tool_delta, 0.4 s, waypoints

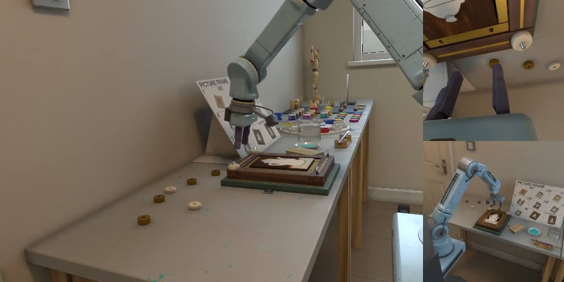R 57 207 933, -16 98 8, -44 0 -90, 46. Base. Camera 304, -1 20 98, 100 7 0

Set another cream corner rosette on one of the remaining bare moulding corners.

R489655512500513500499 B500500500
